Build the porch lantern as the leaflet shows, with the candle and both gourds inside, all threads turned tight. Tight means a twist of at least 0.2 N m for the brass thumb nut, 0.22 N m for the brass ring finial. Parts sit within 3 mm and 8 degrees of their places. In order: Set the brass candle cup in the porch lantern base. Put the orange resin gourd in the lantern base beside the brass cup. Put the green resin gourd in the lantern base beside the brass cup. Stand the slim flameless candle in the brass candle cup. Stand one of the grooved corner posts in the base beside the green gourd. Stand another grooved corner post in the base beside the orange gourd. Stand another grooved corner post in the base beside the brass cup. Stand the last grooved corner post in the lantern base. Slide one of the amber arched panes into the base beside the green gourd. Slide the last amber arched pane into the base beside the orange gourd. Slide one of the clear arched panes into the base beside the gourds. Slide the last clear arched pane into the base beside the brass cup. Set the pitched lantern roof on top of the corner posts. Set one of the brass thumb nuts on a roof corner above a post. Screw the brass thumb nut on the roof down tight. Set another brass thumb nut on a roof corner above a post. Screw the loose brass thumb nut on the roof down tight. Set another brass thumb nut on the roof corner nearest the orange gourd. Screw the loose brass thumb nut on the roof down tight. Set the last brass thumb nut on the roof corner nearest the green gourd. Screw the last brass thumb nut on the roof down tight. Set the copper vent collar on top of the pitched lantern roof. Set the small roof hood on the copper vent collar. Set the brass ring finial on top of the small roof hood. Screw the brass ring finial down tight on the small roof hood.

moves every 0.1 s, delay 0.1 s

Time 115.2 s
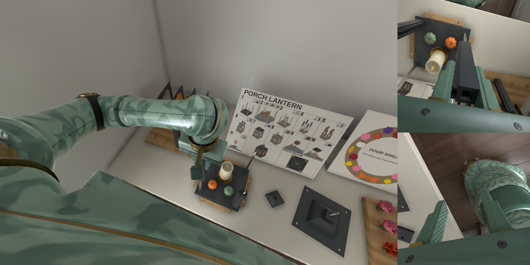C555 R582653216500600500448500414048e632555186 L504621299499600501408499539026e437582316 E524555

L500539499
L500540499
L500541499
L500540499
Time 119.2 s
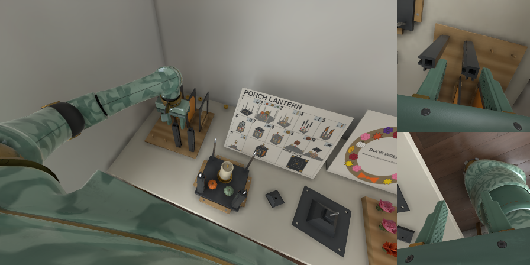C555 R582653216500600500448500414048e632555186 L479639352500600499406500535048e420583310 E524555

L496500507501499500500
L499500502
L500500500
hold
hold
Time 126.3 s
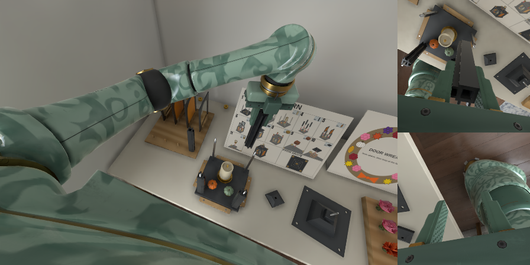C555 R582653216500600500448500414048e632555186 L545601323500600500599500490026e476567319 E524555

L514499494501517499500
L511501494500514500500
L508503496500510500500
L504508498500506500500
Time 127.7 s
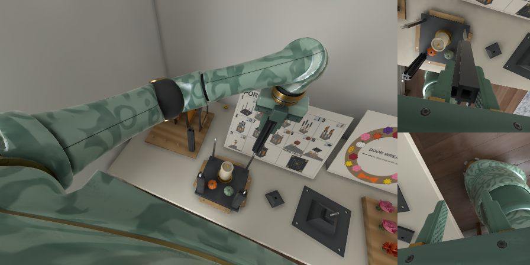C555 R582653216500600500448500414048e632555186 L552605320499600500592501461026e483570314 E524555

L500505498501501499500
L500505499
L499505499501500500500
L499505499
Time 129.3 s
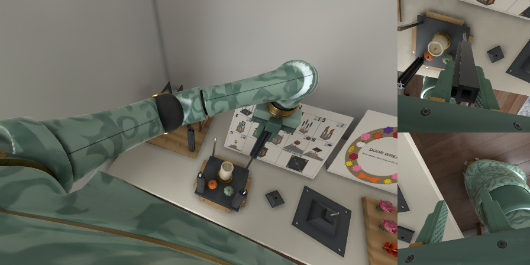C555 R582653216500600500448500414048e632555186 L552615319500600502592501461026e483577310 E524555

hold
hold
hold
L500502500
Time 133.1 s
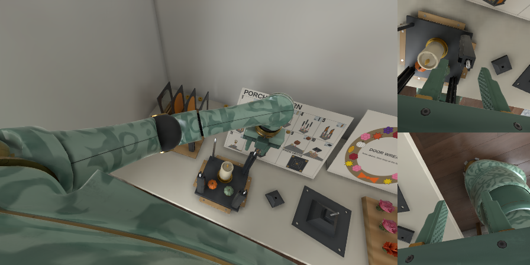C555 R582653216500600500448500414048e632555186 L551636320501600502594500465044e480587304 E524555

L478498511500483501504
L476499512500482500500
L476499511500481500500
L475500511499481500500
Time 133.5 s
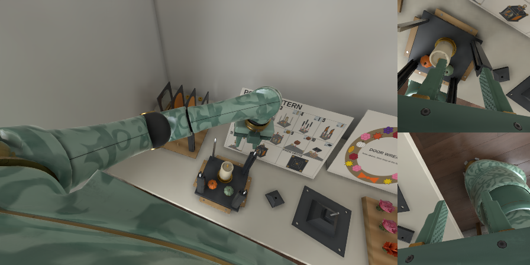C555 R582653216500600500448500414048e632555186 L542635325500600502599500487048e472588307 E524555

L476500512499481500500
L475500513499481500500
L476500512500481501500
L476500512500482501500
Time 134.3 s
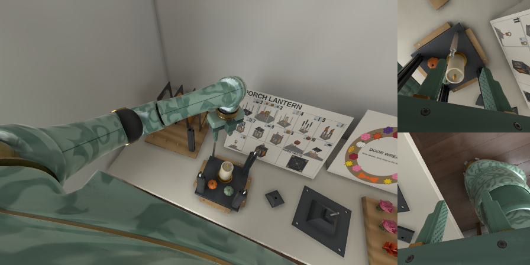C555 R582653216500600500448500414048e632555186 L522635335500600501591499541048e454589311 E524555

L476503512500481500500e481503498
L475503512500481500500
L475504512499481501500
L475505512499481501500
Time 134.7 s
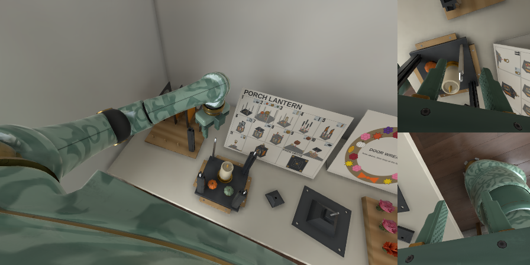C555 R582653216500600500448500414048e632555186 L512636340501600501576499565048e446590311 E524555

L476505512500481500500
L476505512500482500500
L476504511500482500500
L478505510500483500500
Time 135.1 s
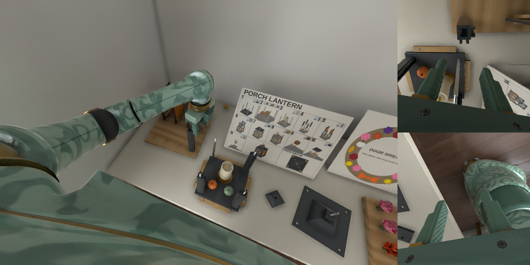C555 R582653216500600500448500414048e632555186 L502638345500600501556499583048e438589310 E524555

L482504510500485500500
L486503507500489500500
L492501504500494500500
L496500501
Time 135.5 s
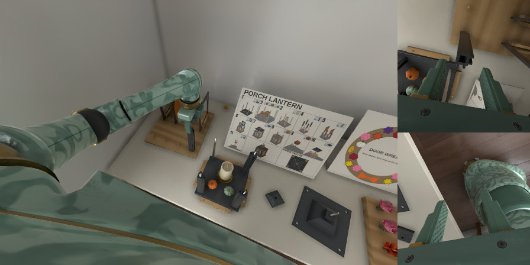C555 R582653216500600500448500414048e632555186 L494639349500600501537499593048e433589310 E524555

hold
hold
L500506500
L500512500
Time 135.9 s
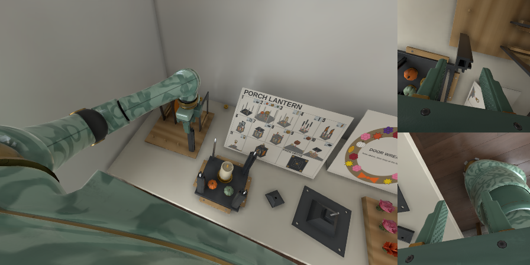C555 R582653216500600500448500414048e632555186 L493639349500600501535499594048e432589310 E524555

L500519500
L501523500
L501526500499501501500
L500525500
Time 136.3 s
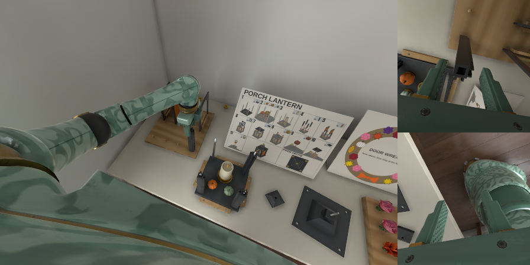C555 R582653216500600500448500414048e632555186 L493647349500600500535500594048e434591308 E524555

L500520500
L500515500
L500508500
hold
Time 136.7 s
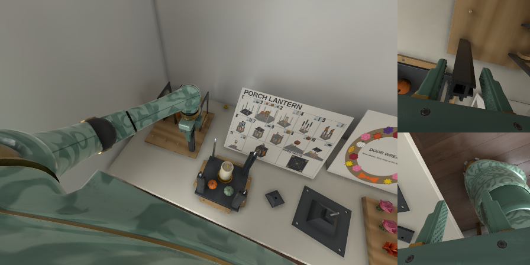C555 R582653216500600500448500414048e632555186 L494655349499600499536501593048e437594306 E524555

hold
L500499500501500500465
hold
hold
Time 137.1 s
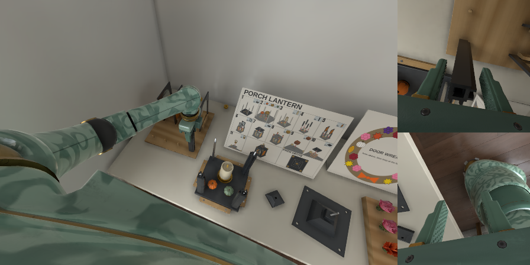C555 R582653216500600500448500414048e632555186 L494656350499600500536500593036e437594306 E524555

hold
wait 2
L499494500e500501499
L499487500
L500477500500501500500
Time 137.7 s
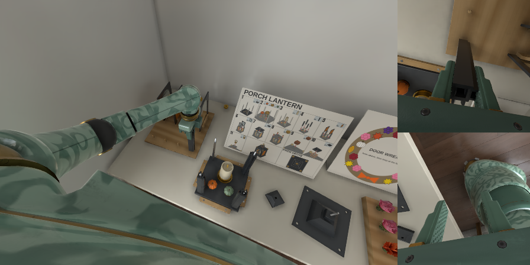C555 R582653216500600500448500414048e632555186 L493656350499600500536500593026e436594306 E524555

L499469502499503500500
L498468505499506500500
L497471509499509499500
L495473511500512499500
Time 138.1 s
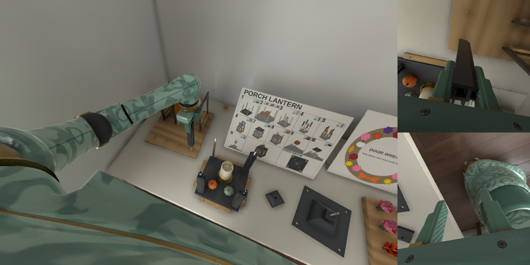C555 R582653216500600500448500414048e632555186 L493643351500600500541500591026e434591308 E524555

L495474511500512499500
L496480508500510500500
L498486505500507500500
L499493502
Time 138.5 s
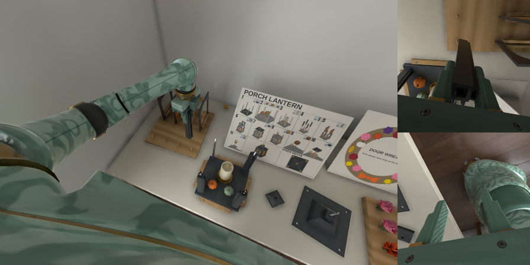C555 R582653216500600500448500414048e632555186 L491634355500600500555500583026e433586312 E524555

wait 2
L500500500
B500500499
B499502492
B498505479
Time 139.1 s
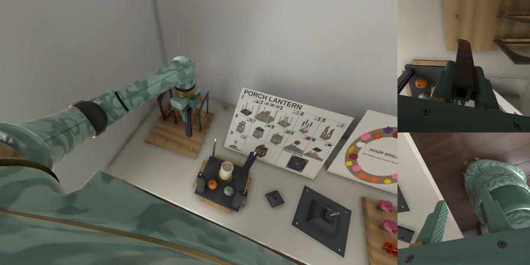C555 R582653216500600500448500414048e632555186 L491633355500600500556500583026e433585313 E524555

B496508465
B495510451
B494513439
B493515431
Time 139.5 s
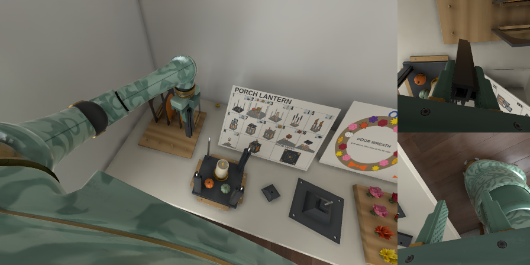C555 R582653216500600500448500414048e631555183 L491633355500600500556500583026e434585314 E524555

B493516426
B493516424
B493516426
B493515432
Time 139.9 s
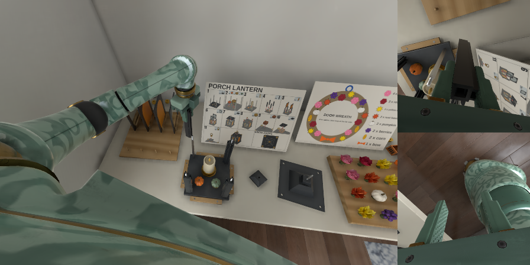C555 R582653216500600500448500414048e632555186 L491633355500600500556500583026e433585313 E524555

B494513440
B495511452
B496508466
B498504481
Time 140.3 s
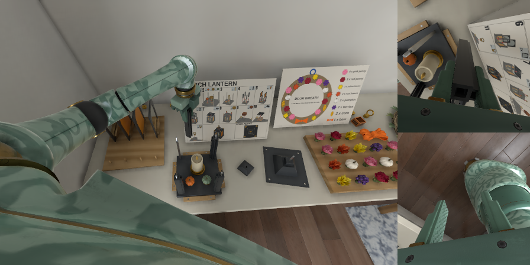C555 R582653216500600500448500414048e632555186 L491633355500600500556500583026e433585313 E524555

hold
hold
hold
hold
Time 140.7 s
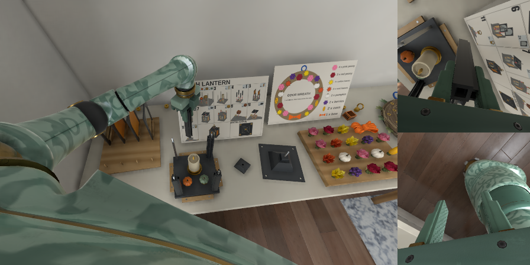C555 R582653216500600500448500414048e632555186 L491633355500600500556500583026e432585313 E524555

L498495498500502500500
L497490495500505500500
L495482492500510500500
L492475489500514500500
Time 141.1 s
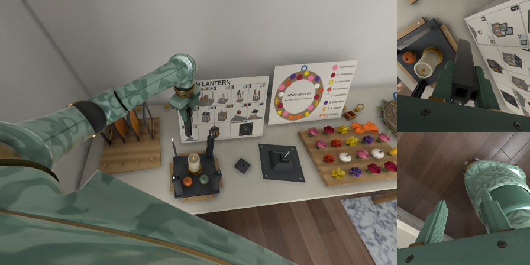C555 R582653216500600500448500414048e632555186 L491632355500600500558500582026e431585313 E524555

L490469486500517500500
L489467484499518500500
L489466484499519500500
L490467484499519500500
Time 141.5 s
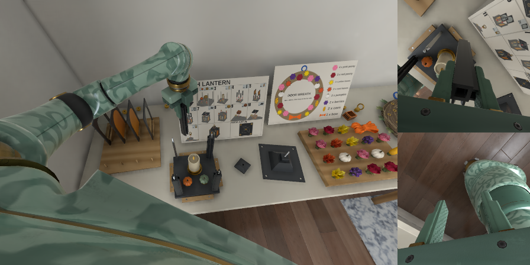C555 R582653216500600500448500414048e632555186 L487620349500600500576500565026e424579315 E524555

L490471484499519500500
L489475484499519500500
L489482485499519500500
L489487485500519500500e488496496
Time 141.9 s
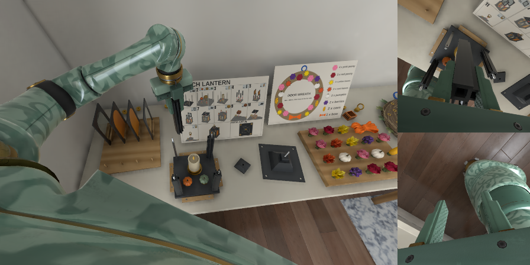C555 R582653216500600500448500414048e632555186 L483609343500600500589500545026e417572316 E524555

L490493485500517500500
L491497486499515500500
L493500490499512500500
L496500494500508500500
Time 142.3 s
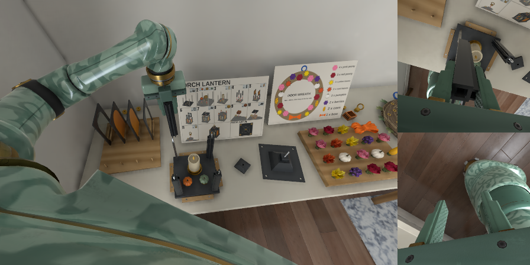C555 R582653216500600500448500414048e632555186 L478605336500600499598500518026e413571315 E524555

L498500497
hold
hold
hold
L500501500
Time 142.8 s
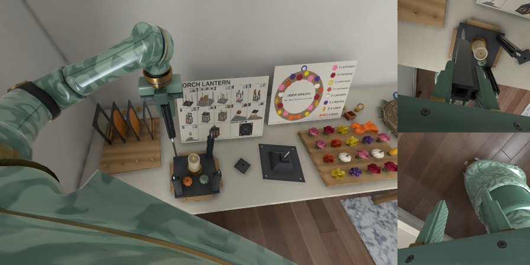C555 R582653216500600500448500414048e632555186 L477605335500600499599500511026e411571314 E524555

L500503499
L501504498501500500500
L501505498
L500505499
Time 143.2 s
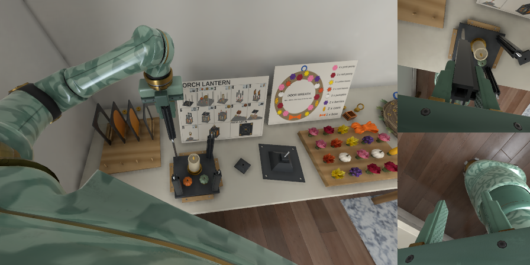C555 R582653216500600500448500414048e632555186 L477606334500600500599500511026e411572313 E524555

L500505499
L500505499
L500505499501501500500
L500505500
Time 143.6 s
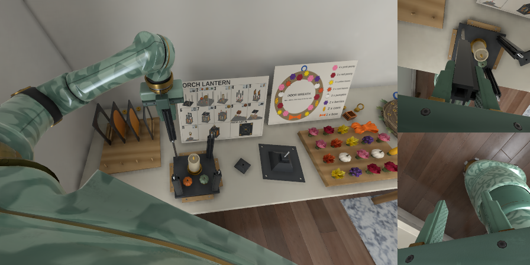C555 R582653216500600500448500414048e632555186 L477609334500600500599500511026e411574312 E524555

L500506500
L500506500
L500505500
L500505499
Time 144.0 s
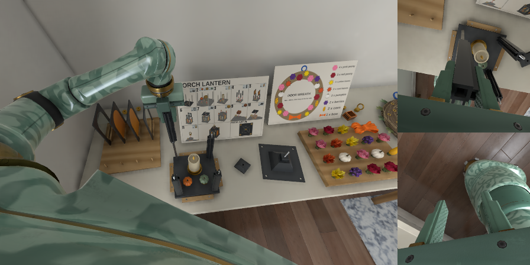C555 R582653216500600500448500414048e632555186 L477611334500600501599500511026e412576311 E524555

L500505499
L499505500
L499505500e501508496
L500506500
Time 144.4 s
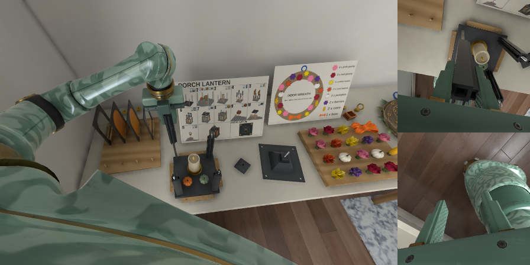C555 R582653216500600500448500414048e632555186 L477614334500600501599500511026e412577310 E524555

L500506499
L500504500
hold
hold
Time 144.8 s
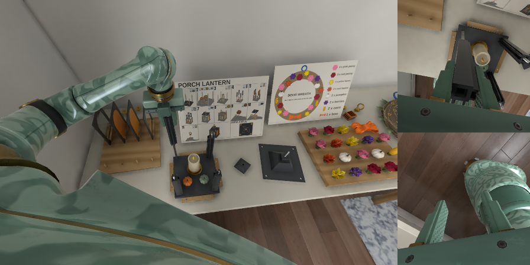C555 R582653216500600500448500414048e632555186 L477616334500600501599500511026e412580308 E524555

hold
L500502500
L500508500
L500518499
L500529499
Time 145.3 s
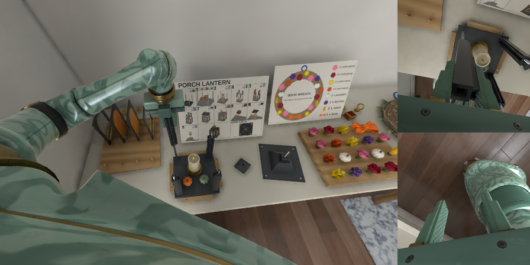C555 R582653216500600500448500414048e632555186 L477618334500600501599500511026e413581308 E524555

L500536499
L500540499
L500541499
L500541499
